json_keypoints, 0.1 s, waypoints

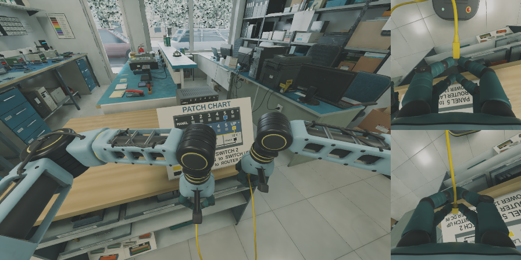R 403 -171 950, 10 -2 -99, 18 98 0, 0, tips 19 -4 129, 19 5 130, -19 10 130, -19 -13 131. L 329 1 959, 5 1 -100, -1 100 0, 1, tips 19 9 130, 19 -8 130, -19 -5 130, -19 5 130. Base. Camera 141 -1 1352, 80 2 -60, 2 -100 0
{"right": {"points": [390.2, -169.4, 1069.7, 400.8, -181.3, 950.4, 404.3, -161.6, 950.4], "thumb": [18.8, -3.6, 128.9], "index": [18.6, 5.2, 130.0], "middle": [-18.6, 10.2, 130.4], "ring": [-18.6, -12.7, 130.8]}, "left": {"points": [323.0, 0.0, 1079.3, 329.3, 11.2, 959.5, 329.4, -10.0, 959.4], "thumb": [18.7, 9.1, 130.3], "index": [18.6, -8.3, 129.7], "middle": [-18.6, -4.6, 129.9], "ring": [-18.6, 5.0, 130.0]}, "base": [0.0, 0.0, 0.000]}

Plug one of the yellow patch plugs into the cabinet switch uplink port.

{"right": {"points": [389.8, -169.3, 1070.2, 401.0, -180.3, 950.8, 404.5, -160.6, 951.0], "thumb": [18.7, 24.6, 107.5], "index": [18.6, -35.6, 91.1], "middle": [-18.6, -33.3, 91.5], "ring": [-18.6, 32.9, 91.9]}, "left": {"points": [322.6, 1.1, 1079.6, 328.7, 11.7, 959.8, 328.9, -8.3, 959.7], "thumb": [18.7, -12.8, 118.4], "index": [18.6, 24.8, 104.7], "middle": [-18.6, 26.4, 106.6], "ring": [-18.6, -26.2, 106.6]}, "base": [-0.6, -3.4, 0.004]}
